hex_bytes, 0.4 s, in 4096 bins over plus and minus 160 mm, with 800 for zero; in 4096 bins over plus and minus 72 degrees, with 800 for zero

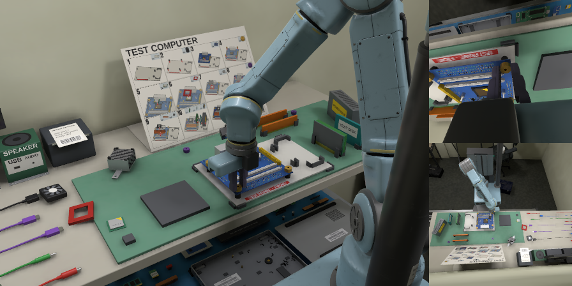R 49 570 798, 0 100 0, -82 0 -57, 17. Base. Camera 625, -1 50 86, 100 2 0

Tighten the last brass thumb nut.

8478228017FE801C5ADE0800800800
